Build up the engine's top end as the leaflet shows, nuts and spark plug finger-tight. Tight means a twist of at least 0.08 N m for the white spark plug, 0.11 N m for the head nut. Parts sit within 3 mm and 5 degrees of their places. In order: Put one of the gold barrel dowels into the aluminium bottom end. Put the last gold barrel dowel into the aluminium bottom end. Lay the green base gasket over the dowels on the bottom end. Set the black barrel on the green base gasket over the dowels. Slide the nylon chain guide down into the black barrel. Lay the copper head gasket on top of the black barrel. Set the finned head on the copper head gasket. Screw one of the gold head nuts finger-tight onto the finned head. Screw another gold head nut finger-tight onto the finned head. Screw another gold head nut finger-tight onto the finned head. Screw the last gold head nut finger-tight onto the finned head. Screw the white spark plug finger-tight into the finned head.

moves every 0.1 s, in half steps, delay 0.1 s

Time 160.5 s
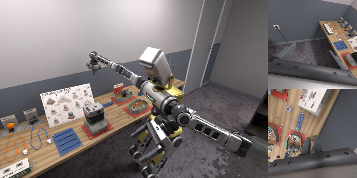C528 R405644583500600499403500523013e470619571 L504618347421558478473499596110e612619356

R512464446500438500500e520464509
R517476431500430500500e518478511
R522488415500422500500e516492511
R524500405498418498500e508500506
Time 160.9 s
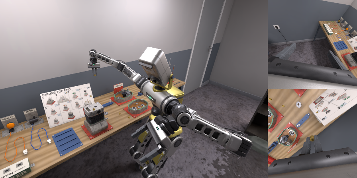C528 R408637570500600500403500474013e473612572 L504618347421558478473500596110e612618356

R524506403498416498500e506504504
R524512401498414500500
R524518401498414500500
R522522399498414500500
